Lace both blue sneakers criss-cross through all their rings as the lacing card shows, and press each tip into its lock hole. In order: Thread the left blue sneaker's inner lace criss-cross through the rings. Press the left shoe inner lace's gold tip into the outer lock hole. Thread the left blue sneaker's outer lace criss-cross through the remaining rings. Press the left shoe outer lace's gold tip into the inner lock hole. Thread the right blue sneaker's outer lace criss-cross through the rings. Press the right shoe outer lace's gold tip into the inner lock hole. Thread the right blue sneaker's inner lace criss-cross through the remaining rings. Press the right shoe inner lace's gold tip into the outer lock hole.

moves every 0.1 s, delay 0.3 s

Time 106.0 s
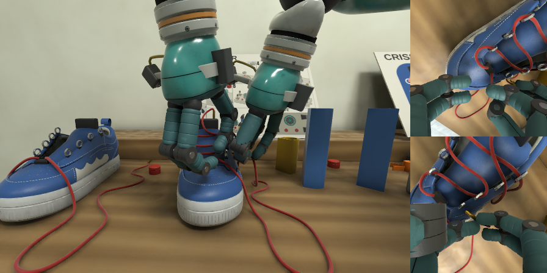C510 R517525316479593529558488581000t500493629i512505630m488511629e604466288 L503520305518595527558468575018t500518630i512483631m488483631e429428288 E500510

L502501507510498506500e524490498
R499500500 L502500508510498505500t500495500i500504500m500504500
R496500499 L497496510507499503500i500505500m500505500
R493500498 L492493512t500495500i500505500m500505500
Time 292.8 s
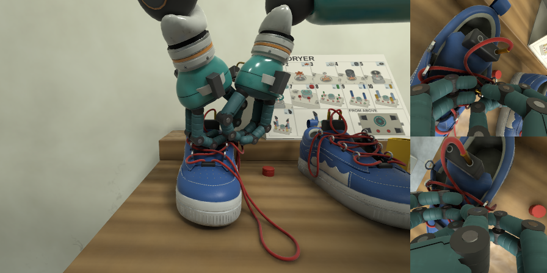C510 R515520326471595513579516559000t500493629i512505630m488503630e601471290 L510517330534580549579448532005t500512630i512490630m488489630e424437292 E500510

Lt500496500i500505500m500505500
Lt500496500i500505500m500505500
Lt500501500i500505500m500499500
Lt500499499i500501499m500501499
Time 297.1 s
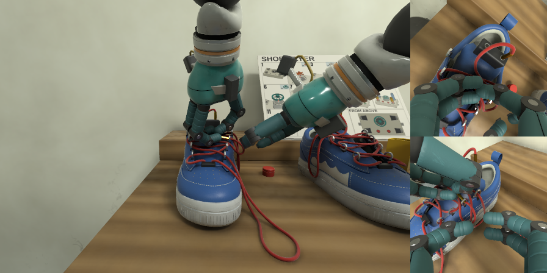C510 R521520325443558558570497572012t500485630i512514631m488514631e626480267 L506517330504582557585467541000t500505629i512497630m488495631e439432291 E500510

hold
hold
hold
L499501499
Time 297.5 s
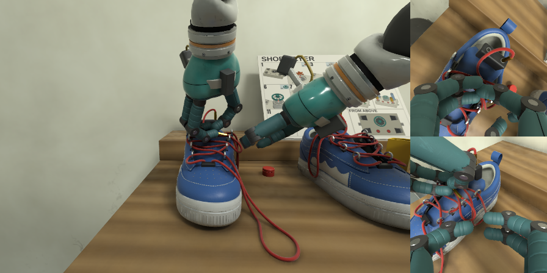C510 R521520325443558558570497572012t500485630i512514631m488514631e626480267 L505515329504582557585467541000t500505629i512497630m488495631e438430290 E500510

L497502499
L497502499
L497502500
L496501500
L495500500
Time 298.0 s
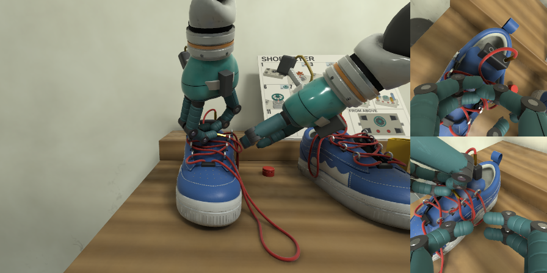C510 R521520325443558558570497572012t500485630i512514631m488514631e626480267 L504515329504582557585467541000t500505629i512497630m488495631e438430290 E500510

L494500500
L493499500
R497496500498500498500 L494497499497499499500
R493492500496500495500 L496495499493499498500
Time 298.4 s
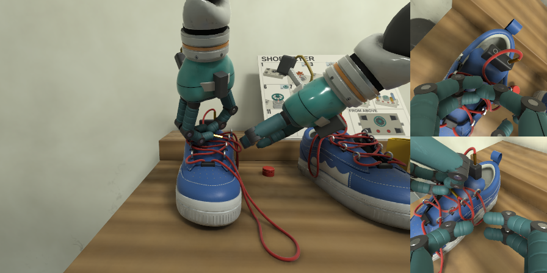C510 R521520325443558558570497572012t500485630i512514631m488514631e626480267 L502516329504582557585467541000t500506629i512497630m488495631e436430290 E500510

R490489500495500492500 L497493499491499497500
R489488499494499490500e483483521 L498492498490499497500
R489487499493499490500 L499491498489499496500
R490487499494499491500 L500492497489500496500
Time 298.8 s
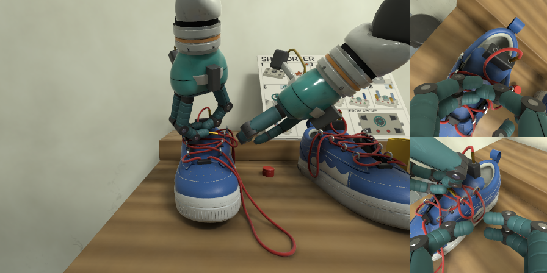C510 R520518325446563556570496572012t500485630i512514631m488514631e624478270 L500514328505586551584469544000t500506629i512497630m488495631e433430290 E500510

R493492499496499494500
L500498500498500499500
hold
hold
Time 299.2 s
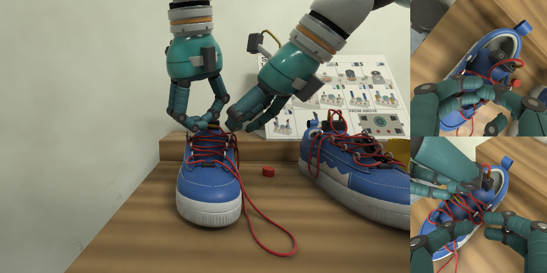C510 R515513324455574549567493573012t500485630i512514631m488514631e616472279 L500511327509592538582471549000t500506629i512497630m488495631e427431289 E500510

R500500500
hold
hold
hold
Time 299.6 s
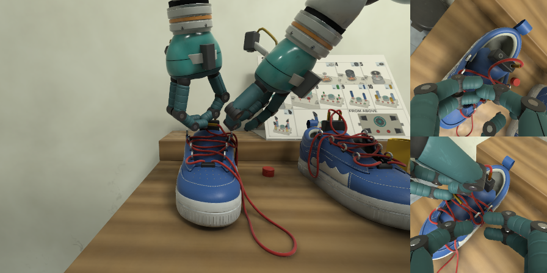C510 R515513324455575548567493574012t500485630i512514631m488514631e615471280 L500511327510592537582471550000t500506629i512497630m488495631e427431289 E500510

R491499499497499503500
R482498498494498506500t500503499i500498499m500498499
R480499499494497506500t500503500i500498500m500498500
R483501500495497505500t500502499i500498499m500498499
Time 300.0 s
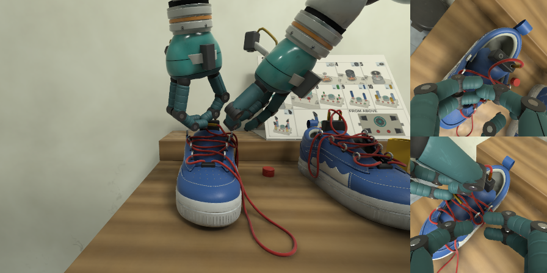C510 R515513324455575548567493574012t500485630i512514631m488514631e615471280 L500511327510592537582471550000t500506629i512497630m488495631e427431289 E500510

R488503501t500503499i500497499m500497499
R493504502t500500499i500499500m500499500
R496504502t500502499i500498499m500498499
R499502501t500499501i500501501m500501501
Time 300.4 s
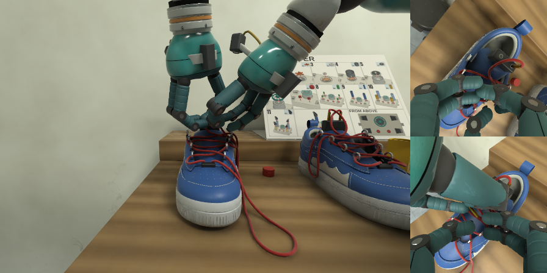C510 R507513324447575540564505576008t500487629i512512630m488512630e611473283 L500511327510592537582471550000t500506629i512497630m488495631e427431289 E500510

hold
Ri500501501m500501501
Rt500503500i500496500m500496500
Rt500505500i500495500m500495500
Ri500495500m500495500
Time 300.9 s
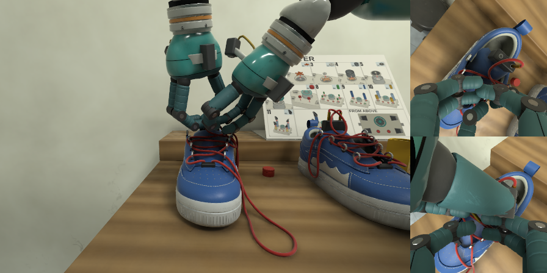C510 R505514324447575540564505576007t500488629i512512631m488512630e610474284 L500511327510592537582471550000t500506629i512497630m488495631e427431289 E500510

Rt500504500i500495500m500495500
Rt500499500i500499500m500495500
Ri500501500m500495500
Rt500499500i500499500m500498500
Rt500503499i500497499m500500499
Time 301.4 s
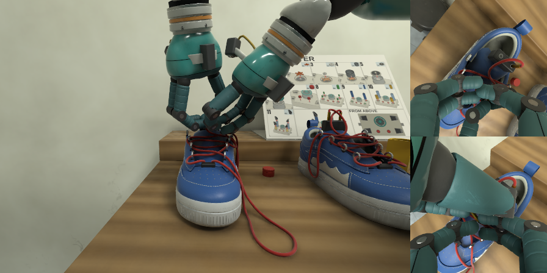C510 R506514324447575540564505576000t500492629i512507631m488506631e610474284 L500511327510592537582471550000t500506629i512497630m488495631e427431289 E500510

Rm500500499
Lt500498499i500501499m500502499
Lt500499500i500501500m500501500
Lt500501500i500499500m500499500
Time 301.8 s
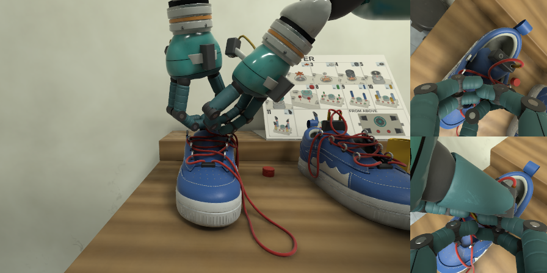C510 R506514324447575540564505576000t500491629i512506631m488503631e610474284 L500511327510592537582471550000t500506629i512497630m488495631e427431289 E500510

Lt500502500i500498500m500498500
Lt500504500i500496500m500496500
Lt500505500i500495500m500495500
Lt500505500i500494500m500495500
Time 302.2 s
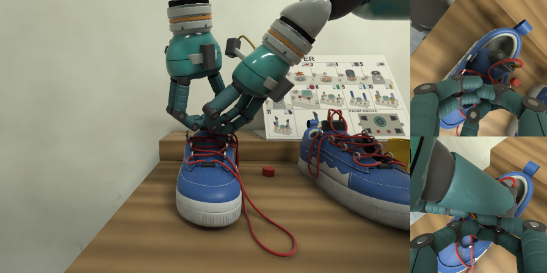C510 R506514324447575540564505576000t500492629i512506631m488503630e610474284 L500511327510592537582471550000t500506630i512496630m488495631e427431289 E500510

Li500495500
hold
hold
R501500500 Lt500504500i500496500m500496500
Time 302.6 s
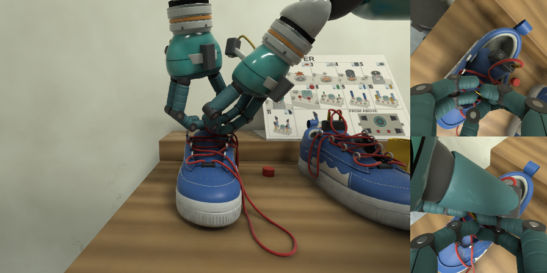C510 R505514324447575540564505576000t500492629i512506631m488503630e610474284 L500511327510592537582471550003t500511629i512492630m488490631e427431289 E500510

R505500500499501500500 L496500501t500506500i500494500m500494500
R508500500498502498500t500503498 L492500502500502498500m500495500
R502498501494506495500 L488501506501505494500
R493497503491509493500m500499499 L486501510501509490500
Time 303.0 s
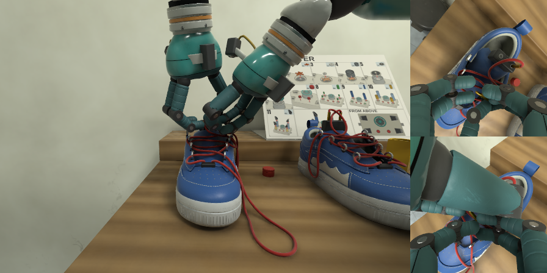C510 R506514324447575540565505576000t500492629i512506631m488503630e610474284 L500511327510592537582471550010t500514629i512487630m488487631e427431289 E500510

R489497504490511491500i500497498 L485501511501510488500e463513492
R490497503489512490500e467485520 L486501512501510488500e464514491
R490496503489511490500e467484517 L487501511501510488500e466518491
R490495503489511491500i500497499 L486501512501511488500e467518490
